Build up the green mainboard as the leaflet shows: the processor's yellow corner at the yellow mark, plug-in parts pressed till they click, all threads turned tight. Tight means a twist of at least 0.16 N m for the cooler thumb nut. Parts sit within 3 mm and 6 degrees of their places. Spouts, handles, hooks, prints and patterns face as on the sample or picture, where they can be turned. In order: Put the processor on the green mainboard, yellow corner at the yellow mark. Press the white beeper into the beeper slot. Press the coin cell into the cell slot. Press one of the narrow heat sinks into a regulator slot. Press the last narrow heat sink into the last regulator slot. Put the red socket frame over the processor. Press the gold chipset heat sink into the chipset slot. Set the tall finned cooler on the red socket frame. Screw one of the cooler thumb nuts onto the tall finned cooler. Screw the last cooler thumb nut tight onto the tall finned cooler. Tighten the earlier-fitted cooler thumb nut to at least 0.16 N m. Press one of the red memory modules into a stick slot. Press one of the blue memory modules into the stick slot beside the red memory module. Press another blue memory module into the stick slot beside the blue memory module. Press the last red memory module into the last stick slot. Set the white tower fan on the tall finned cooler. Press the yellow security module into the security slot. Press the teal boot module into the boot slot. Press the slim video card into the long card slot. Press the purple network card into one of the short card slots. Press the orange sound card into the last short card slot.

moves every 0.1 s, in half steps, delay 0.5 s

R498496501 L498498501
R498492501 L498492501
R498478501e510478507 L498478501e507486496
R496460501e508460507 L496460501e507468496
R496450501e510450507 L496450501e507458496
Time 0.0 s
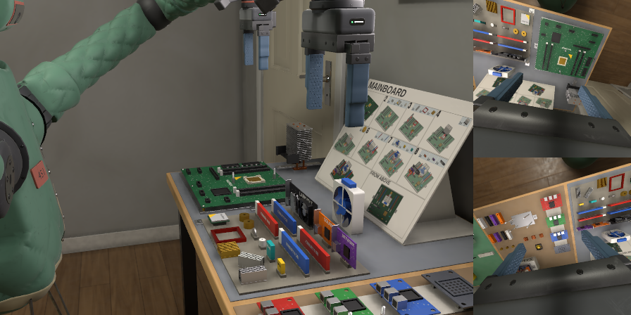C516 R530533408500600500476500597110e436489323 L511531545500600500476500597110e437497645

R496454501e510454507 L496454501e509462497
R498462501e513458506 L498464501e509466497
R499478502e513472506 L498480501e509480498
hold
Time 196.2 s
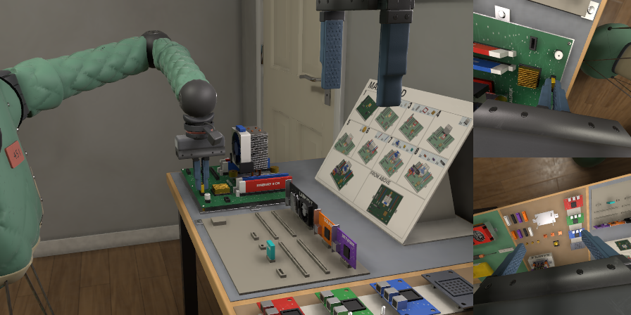C516 R530522378500600500474500597110e426493312 L477603536500600500403500474006e435527653

hold
L497498501500500500500
hold
hold
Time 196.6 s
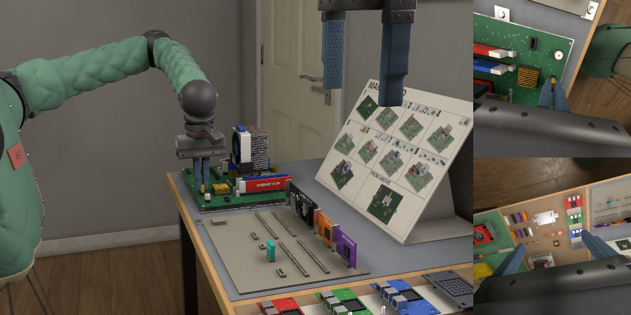C516 R530522378500600500474500597110e425494312 L477603536500600500403500474006e435526653

hold
L497498501500500500516
hold
hold
hold
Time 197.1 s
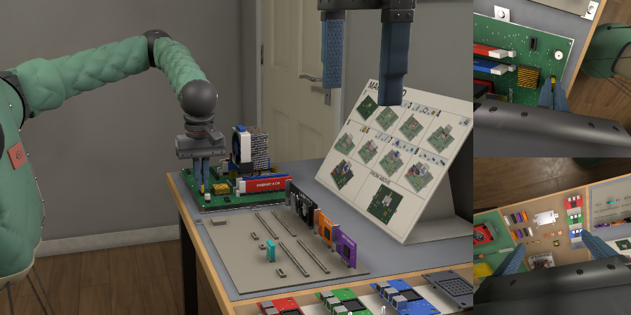C516 R530522378500600500474500597110e425494312 L477603536500600500403500474006e435526653

L497496501
L498484499
L500468494
L512466468
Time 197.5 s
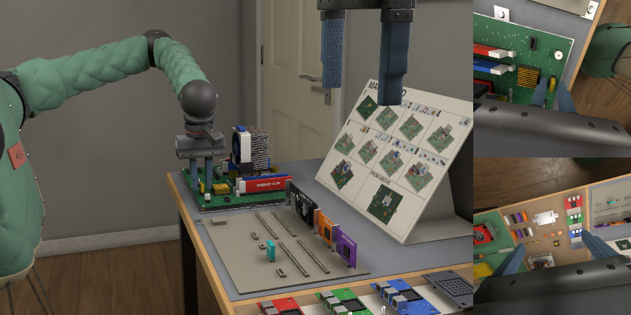C516 R530522378500600500474500597110e425494312 L477603536500600500403500474022e435526653

L529478436
L539488410e585486424
L544492403e586486414
L545492399e586494408
L542492400e580500406
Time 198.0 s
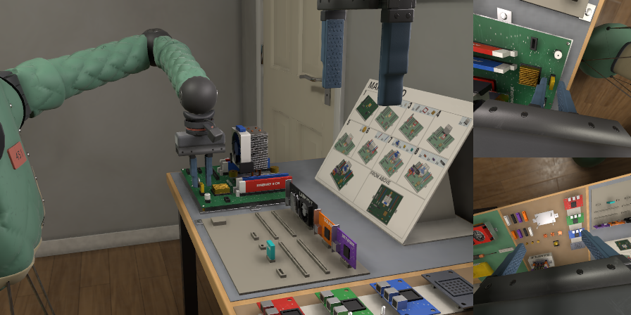C516 R530522378500600500474500597110e425494312 L477600536500600500403500474022e435524652

L544492396e577500403
L545492397e571504401
L545492397e566504399
L544492401e557502399
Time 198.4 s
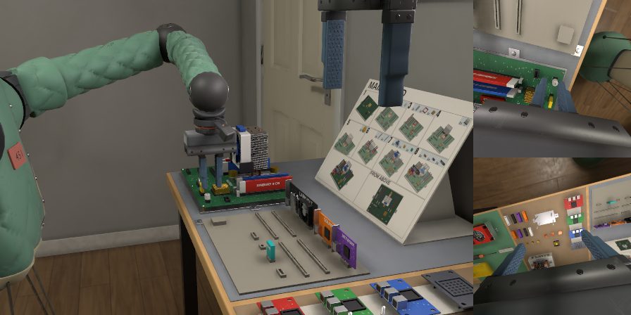C516 R530522377500600500474500597110e425494312 L485596519499600500403500474022e450521638

L543492398
L543492398
L545492399
L544492403
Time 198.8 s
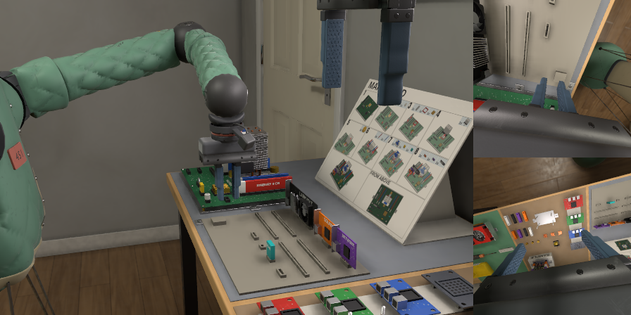C516 R530522378500600500474500597110e425494312 L495595497499600501403500474022e465520618

L534500419
L525508443
L514508469
hold
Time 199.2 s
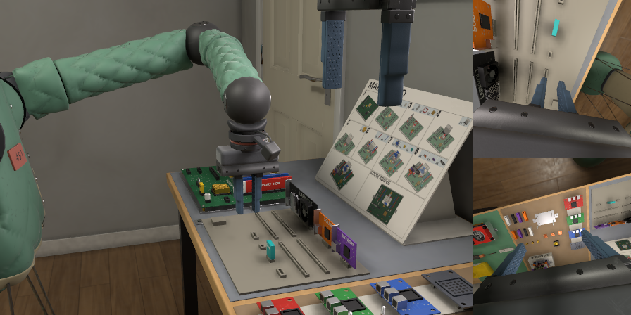C516 R530522377500600500474500597110e425494312 L505594475499600501403499474022e476519596

hold
L497496503
L497498501
L497514501
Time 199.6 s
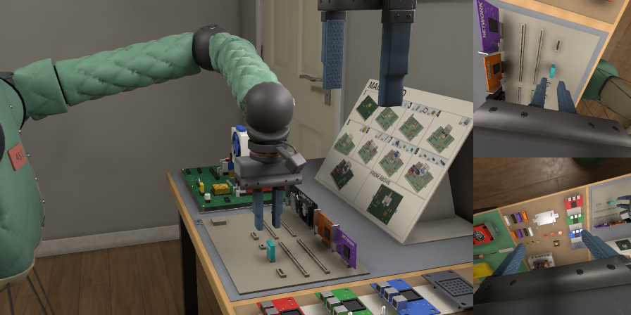C516 R530522377500600500474500597110e425494312 L513595458499600501403499474022e483521579

L497532501498500499500
L497540501
L497536501e507524492
L497522501
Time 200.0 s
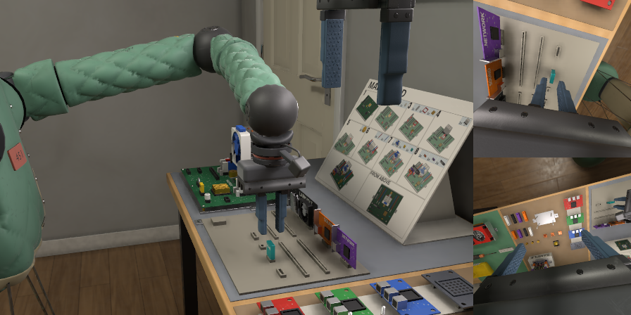C516 R530521378500600500474500597110e425493312 L513595457500600500403500474022e483522578

L497506501
hold
hold
L497496501500500500478
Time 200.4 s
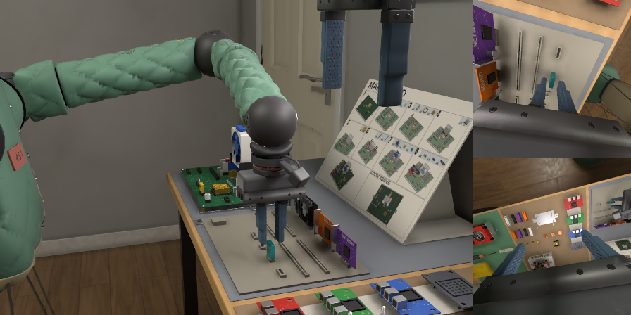C516 R530522377500600500474500597110e425494312 L513601456500600500403500474022e484525578

hold
hold
hold
hold
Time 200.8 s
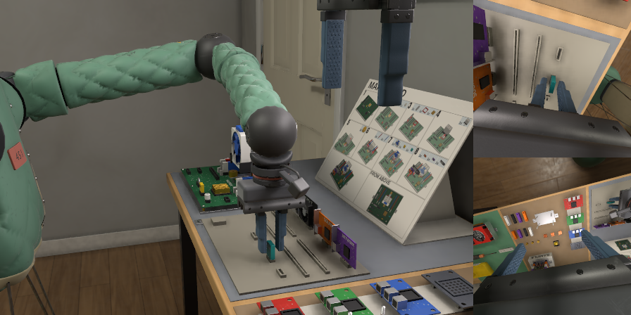C516 R530522377500600500474500597110e425494312 L513604456500600500403500474022e484526578

L497482503
L495466509
L487464534
L477476566
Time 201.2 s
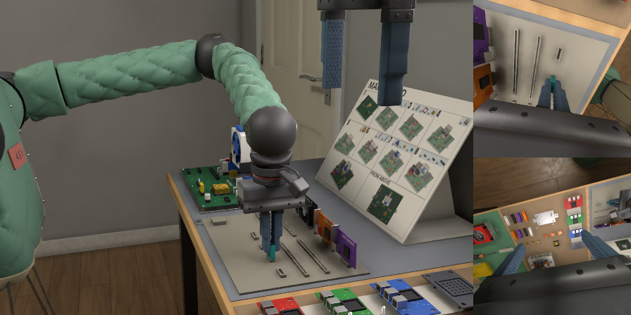C516 R530522378500600500474500597110e425493312 L513604456500600500403500474007e484526578

L471484590
L467488603500500500500
L467490605e463494589
L465490602
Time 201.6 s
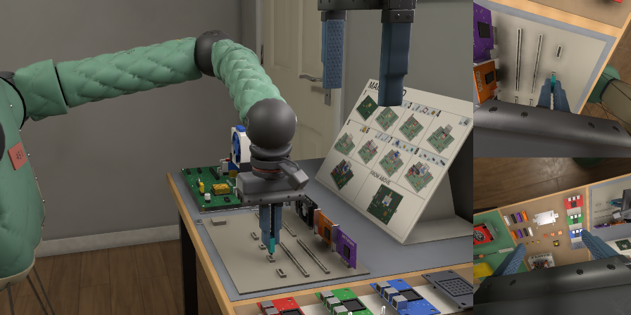C516 R530522377500600500474500597110e425493312 L513600458500600500403500474007e483524579

L467488605
L465490602
L467490603
L467490605e442500584
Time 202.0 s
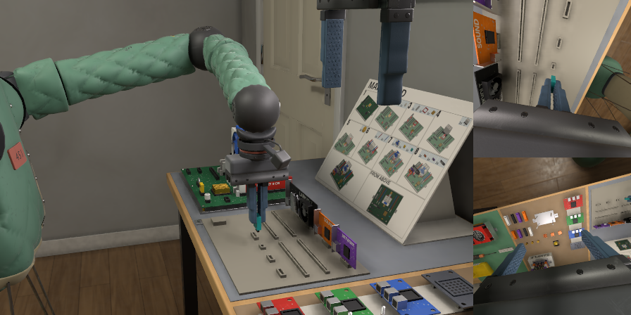C516 R530521378500600500474500597110e425493312 L507598477500600499403500474007e478522596

L466490607e435498584
L467490598e435500580
L473498578
L483506553
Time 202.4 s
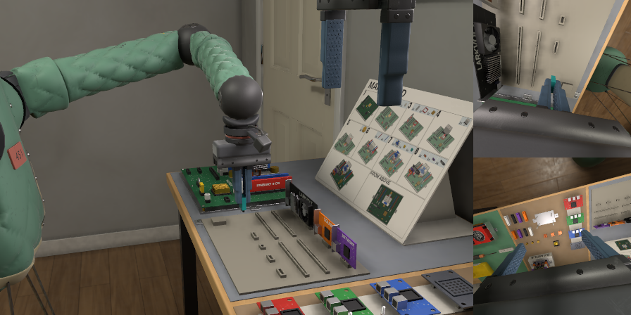C516 R530522377500600500474500597110e425494312 L500596498500600499403500474007e467521616

L491508529
hold
hold
hold
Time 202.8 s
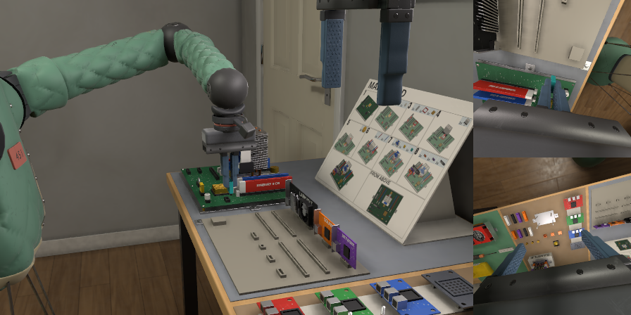C516 R530522378500600500474500597110e425494312 L494594519500600499403500474007e453520635

L496506501
L495514503
L497518501
L497516501
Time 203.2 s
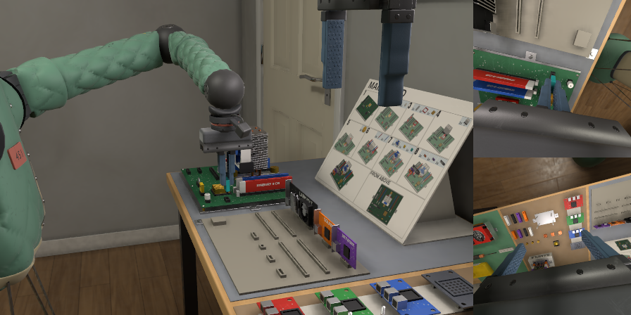C516 R530522377500600500474500597110e425494312 L493596524500600500403500474007e447522641

L498518499
L497520501
L497528501
L496538501
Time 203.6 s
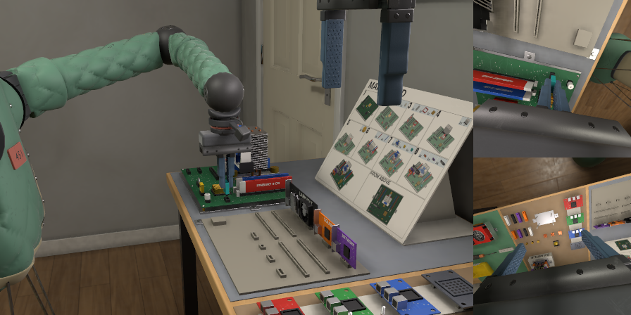C516 R530522378500600500474500597110e425494312 L492598524500600500403500474007e448523641

L496540501
hold
L496526501
L496514501
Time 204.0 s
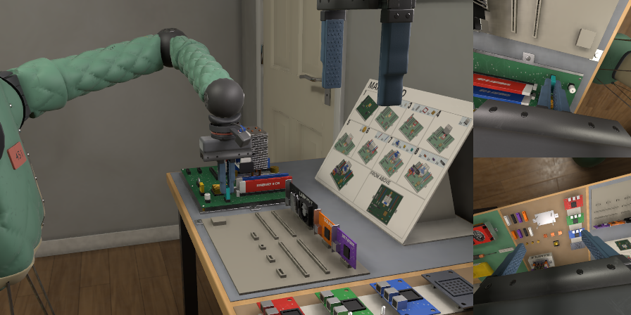C516 R530522377500600500474500597110e425494312 L492601524500600500403500474007e448525641

L496508501e506502494
L496504501
L496502501
hold
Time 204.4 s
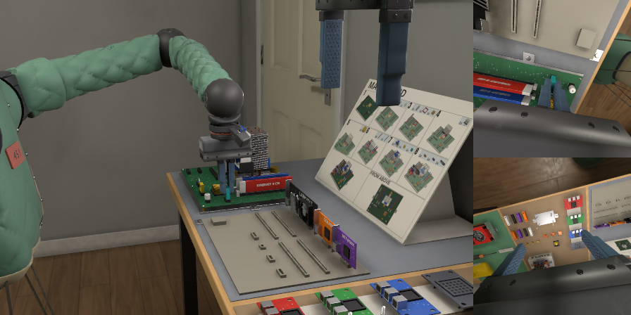C516 R530522378500600500474500597110e426494312 L493601524501600500403501474007e449525640

hold
L497498501
L497498501500500500500
hold
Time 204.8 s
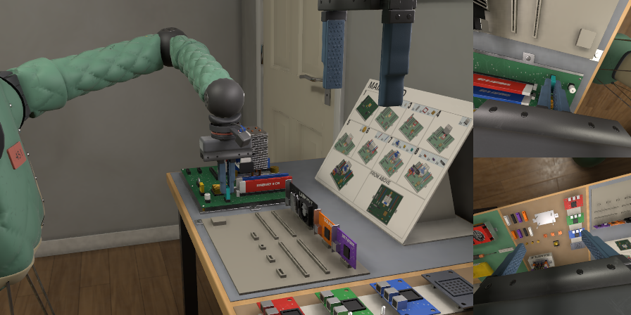C516 R530522378500600500474500597110e426494312 L493601524500600500403500474007e448524640

hold
L497498501500500500511
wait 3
L497496501
L498478499
L501454498
